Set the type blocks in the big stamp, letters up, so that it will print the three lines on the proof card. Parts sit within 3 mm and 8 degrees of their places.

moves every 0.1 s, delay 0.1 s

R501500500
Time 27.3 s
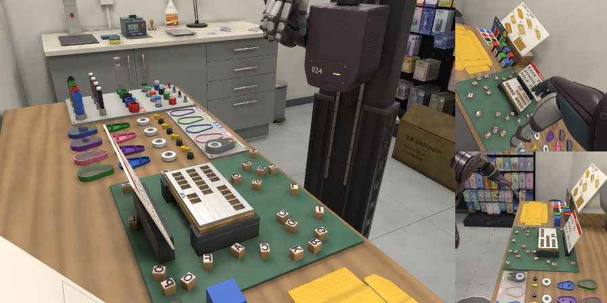C528 R530530446500600500431500428081t513490603i518589604m503590605r489590602l476588586e513475521

Rm500499500
Ri498500500m500484499r500491501l500498501
Ri496500500m500463488r500464495l502480506
Ri496500500m501452468r502446473l505455497
Ri497500500m502463463r502455456l506448474
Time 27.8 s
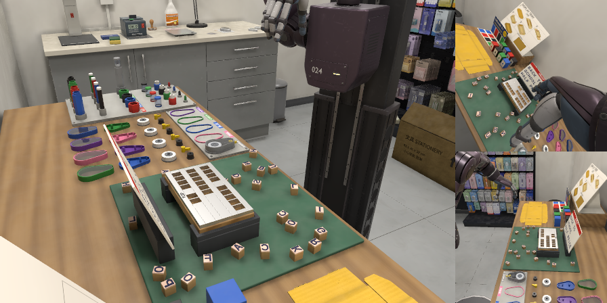C528 R530530446500600500431500428069t513490603i514589604m504554594r489555597l478568591e513475522

Rm502483472l504465460
hold
Rm500498494l500499486
Rt500501500i500499500m500499496r500501495l500501495
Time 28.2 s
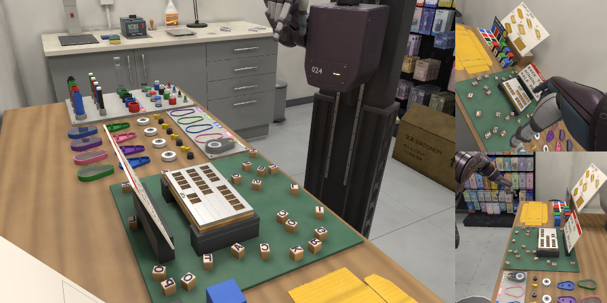C528 R530530446500600500431500428061t513489603i513589604m505537566r491533559l482532552e513475522

R501499499t500511501i500489501
R501498499t500512501i500487501
Rt500515501i500485501r500500499
Rt500513500i500487500
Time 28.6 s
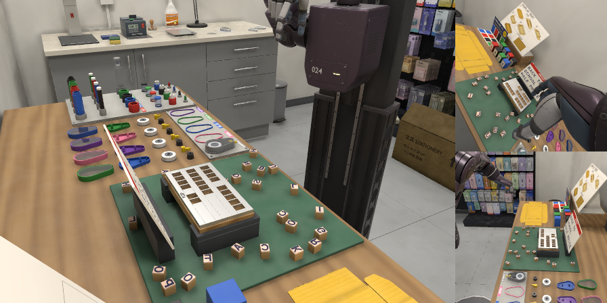C528 R530530446500600500431500428042t513501604i513576605m505536563r491534555l482533550e513475522

Rt500513500i500487500
Rt500513500i500488500
Rt500508500i500496500
Rt500510499i500490499m500500498r500500499l501500499
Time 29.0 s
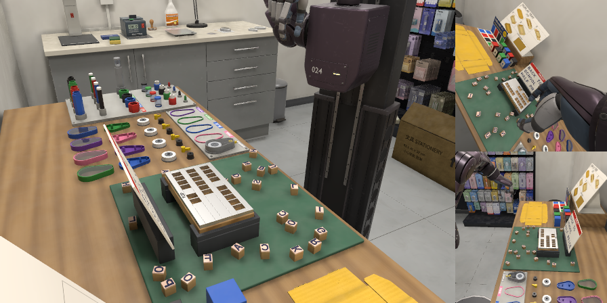C528 R530530446500600500431500428021t513516605i513562605m505536563r491534555l482533550e513475522

Rt500502500i500497500m500500499r500499500l501500500
R502500500t500503500
Rt501514497i501487497m500500499r500500499l500500499
R502500499t500502500i500498500m500500501r500501500l500500501
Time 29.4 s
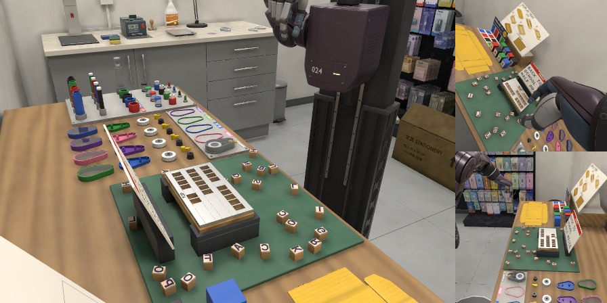C528 R530530446500600500431500428012t513522604i513556605m505536562r491533555l482533550e513475522

Rt501513496i501487496m500500499r500501499l500500499
Rt499493501i499507501m500500501r500500501l500500501
hold
R501499500
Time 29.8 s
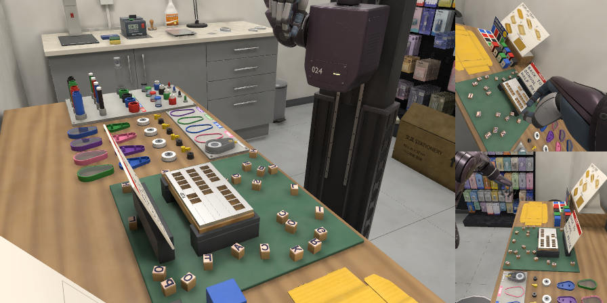C528 R530530446500600500431500428008t513524603i513554604m505536562r492534555l482533550e513475521

R501494500t500496501e500495500
R501487500e500487500
R501479500e500479500
R501474500e501476501
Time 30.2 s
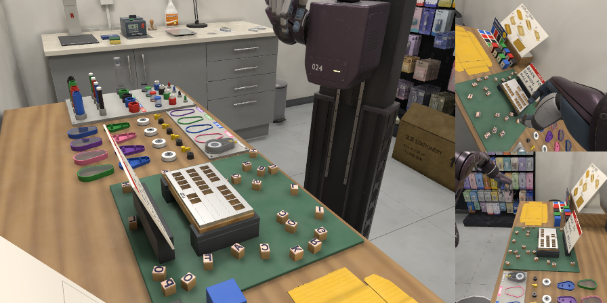C528 R530525446500600500431500428014t513520604i513558605m505536562r492534556l482533550e513470522

R501472499e501476501
R501474499e500477500
R502476500e500477500
R502477500e500477500
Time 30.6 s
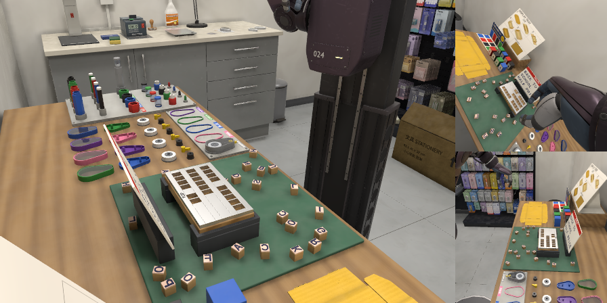C528 R530514446500600500431500428014t513520604i513558605m505536562r492534556l482533550e513461522

R501478500e500478500
R501481499e500478499
R501488499e500482498
hold
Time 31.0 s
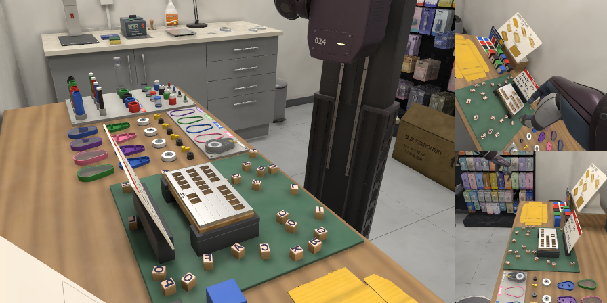C528 R530507446500600500431500428014t513520604i513558605m505536562r492534556l482533550e513452522

hold
hold
hold
hold
hold
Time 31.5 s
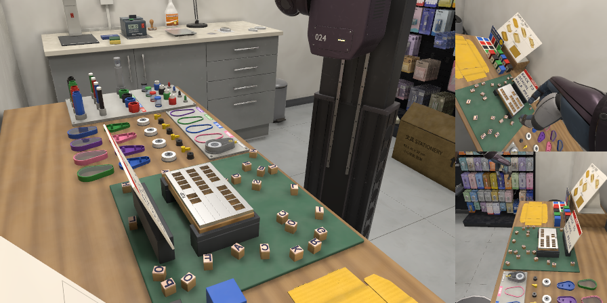C528 R530507446500600500431500428014t513520604i513558605m505536562r492534556l482533550e513452521

R504501500500501497500
R508503500499503491500
R514505499497506484500e495502502
R519505498496509476500e494502503
R525504498496513469500e491504504
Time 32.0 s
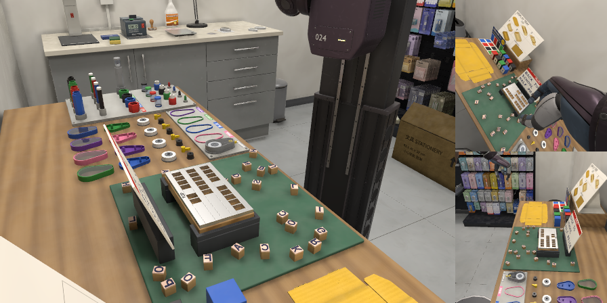C528 R534508445515599497428509432014t513520604i513558605m505536562r492534556l482533550e511452522

R530501497497517462500e487506504
R533495495497522455500e485508505
R533486492498527448500e483509506
R531477489500532441500e482511507
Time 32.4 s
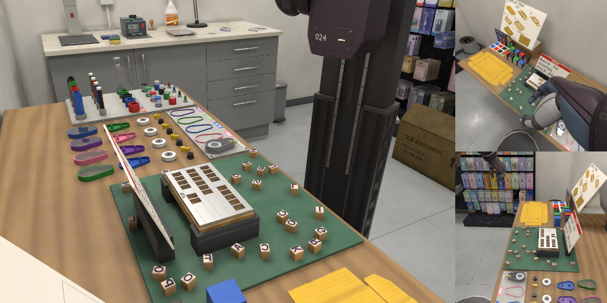C528 R548507443562576481427547450014t513520604i513558605m505536562r492534556l482533550e506455524

R523468485503536437500e481512508
R511460480507539432500e479514509
R495455476510542427500e478516509
R477454473514545423500
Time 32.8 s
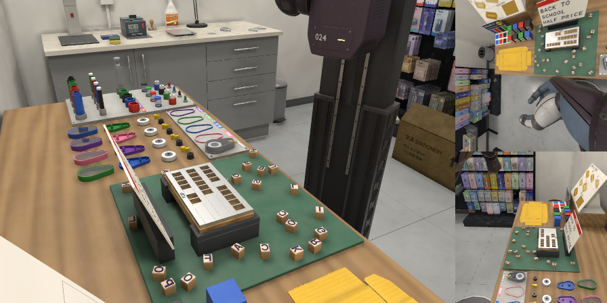C528 R556491436582509443476595480014t513520604i513558605m505536562r492534556l482533550e498460527

R457459473518547420500
R440470476520547418500
R426485481521547416500
R418503488522547416500
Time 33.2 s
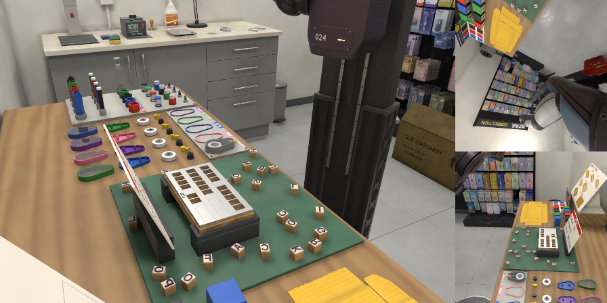C528 R534476424511470405570570486014t513520604i513558605m505536562r492534556l482533550e490467532

R415521497522547416500
R420537507521547419500e483521513
R429551518520547422500e482523513
R442560527519546427500e485521514
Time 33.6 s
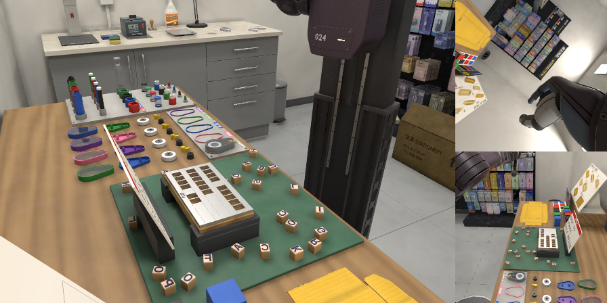C528 R499487425445530422577482439014t513520604i513558605m505536562r492534556l482533550e484475537

R454565535519545433500
R464571540521544440500
R473576545524542448500
R480579549527539456500
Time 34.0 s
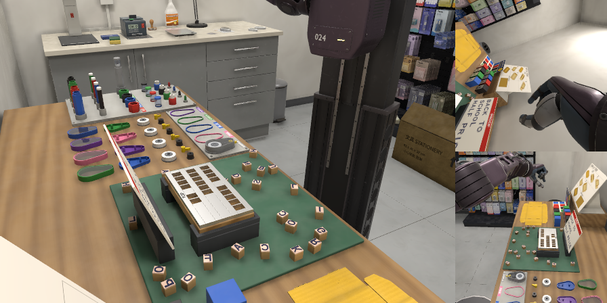C528 R481516441468589469498467406014t513520604i513558605m505536562r492534556l482533550e479483542

R486579552528535462500
R492573551527529469500e492519507
R498563548526523474500e494516505
R503548541522517480500e495514504
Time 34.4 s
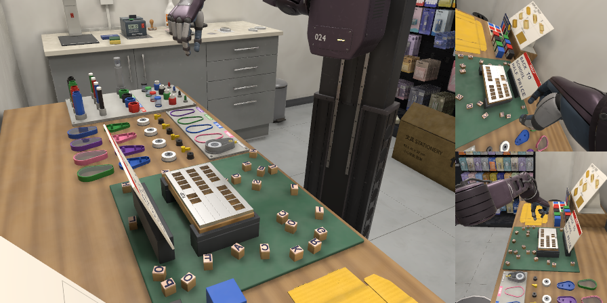C528 R477544460508599506452509413014t513520604i513558605m505536562r492534556l482533550e476489545

R505534531516512486500e496512504
R504521520510508492500e498506502
R503510509505504496500
hold
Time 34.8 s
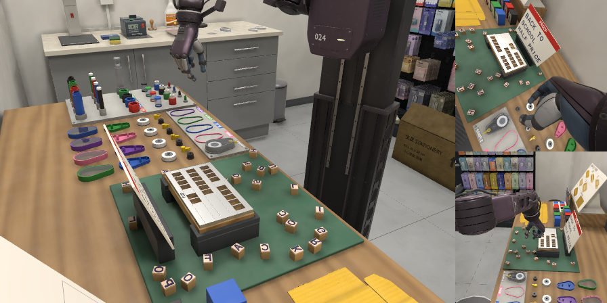C528 R479560475534591525442541429014t513520604i513558605m505536562r492534556l482533550e475494546

hold
hold
hold
R501499500
Re499505502
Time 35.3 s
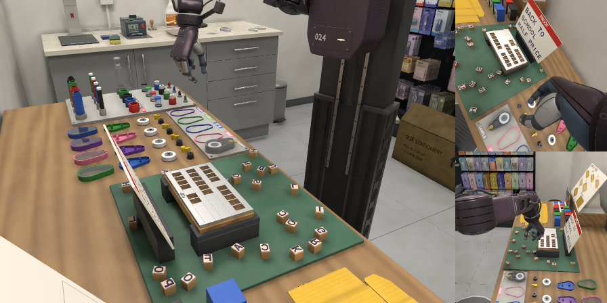C528 R479560475534590526442542430014t513520604i513558605m505536562r492534556l482533550e475494546

hold
hold
hold
hold
B502505499
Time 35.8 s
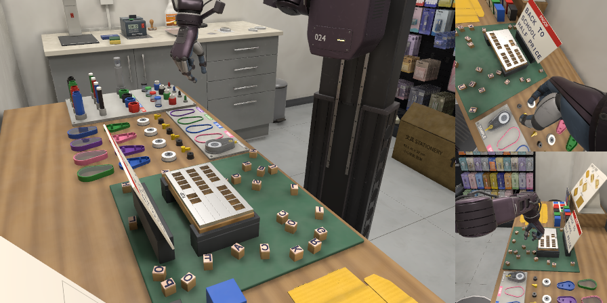C528 R479560475534590526442542430014t513520604i513558605m505536562r492534556l482533550e475495546

B506514497
B511525494
B516534492
B520543490
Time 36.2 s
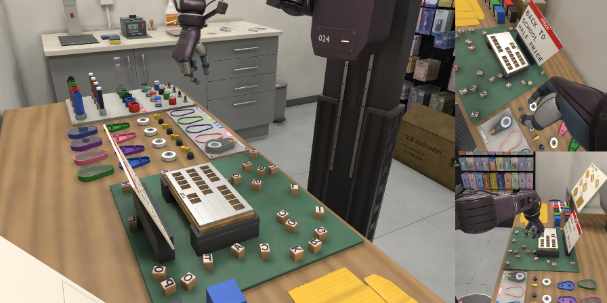C528 R482560468535590525441542431014t513520604i513558605m505536562r492534556l482533550e479495538

B523550488
B524554487
B526558487
B527560487
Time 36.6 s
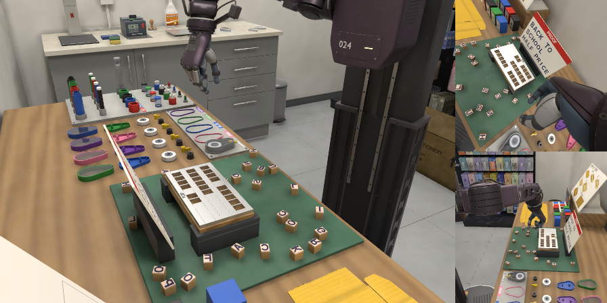C528 R490560447535590524438542433014t513520604i513558605m505536562r492534556l482533550e489495519

B528560486
B527559486
B525555487
B523550488
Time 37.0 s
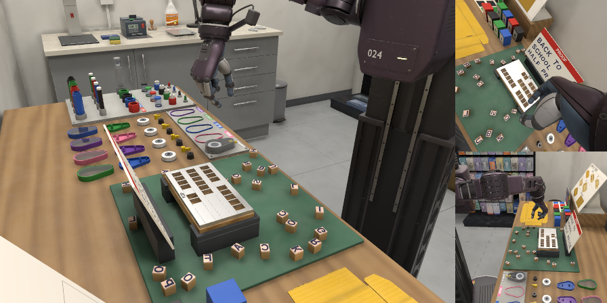C528 R497560425536590522436542436014t513520604i513558605m505536562r492534556l482533550e499495497

B520543490
B516535492
B512527494
B507517496
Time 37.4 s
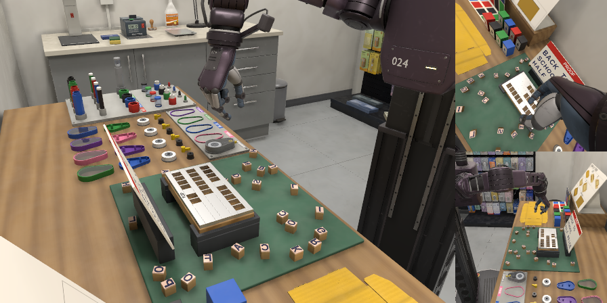C528 R500560412537590522434542437014t513520604i513558605m505536562r492534556l482533550e503495486

hold
hold
hold
hold
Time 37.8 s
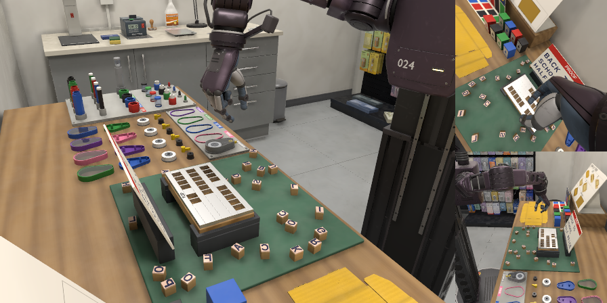C528 R501560411537590521434542437014t513520604i513558605m505536562r492534556l482533550e505495482

hold
hold
hold
hold
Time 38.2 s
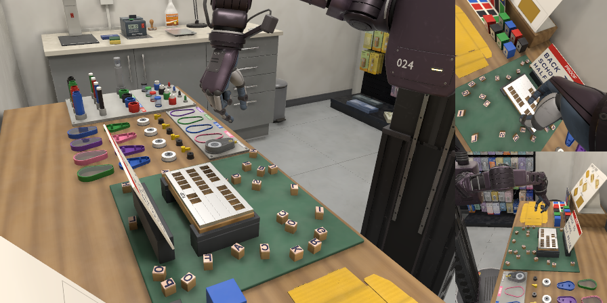C528 R501560410537590521434542438014t513520604i513558605m505536562r492534556l482533550e505495482

hold
hold
hold
R504500493499502502500
R507503486498505503500
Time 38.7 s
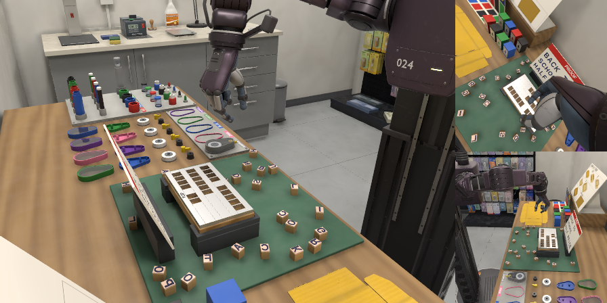C528 R501560410537591521434542438014t513520604i513558605m505536562r492534556l482533550e505495481

R510511480497509505500
R511522477497512507500e494509479
R513534474496515510500e493514469
R514542472496518511500e493518460
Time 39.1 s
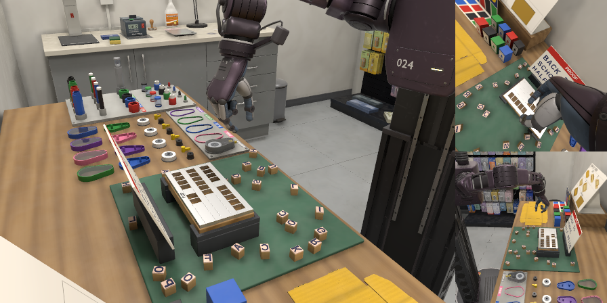C528 R504566402532594513423534446014t513520604i513558605m505536562r492534556l482533550e503497472

R515546471496519512500e496521450
R514548471497519513500e499526445
R515548471498520513500e505527439
R514547471498520513500e512532435
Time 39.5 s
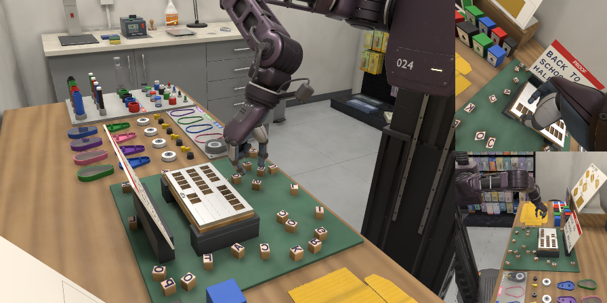C528 R509585390518598503408518466014t513520604i513558605m505536562r492534556l482533550e503507450

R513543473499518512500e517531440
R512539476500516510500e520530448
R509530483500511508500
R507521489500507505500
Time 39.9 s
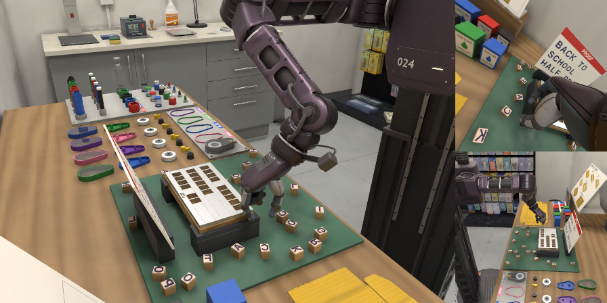C528 R513602380504600500401504489014t513520604i513558605m505536562r492534556l482533550e509519429

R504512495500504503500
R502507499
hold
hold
